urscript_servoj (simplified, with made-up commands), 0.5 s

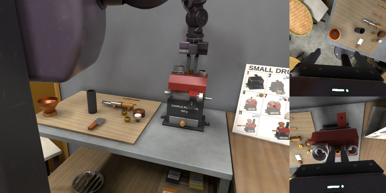R joints 121 57 -135 89 -73 17 -48, 502 -401 238, -1 0 -100, -24 -97 0, 16. L joints 138 40 -130 110 -73 31 152, 463 211 352, 0 0 -100, 0 -100 0, 110. Torso joints 838. Base. Camera -337 -254 439, 93 5 -36, 6 -100 2
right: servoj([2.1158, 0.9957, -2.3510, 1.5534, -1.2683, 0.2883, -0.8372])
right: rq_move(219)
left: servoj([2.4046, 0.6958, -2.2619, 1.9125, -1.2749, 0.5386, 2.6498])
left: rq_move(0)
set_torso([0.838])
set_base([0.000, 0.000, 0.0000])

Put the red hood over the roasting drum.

right: servoj([2.0898, 0.9971, -2.3486, 1.5493, -1.2477, 0.2779, -0.8352])
right: rq_move(254)
left: servoj([2.4051, 0.6973, -2.2621, 1.9141, -1.2749, 0.5379, 2.6500])
set_base([0.000, 0.000, -0.0004])
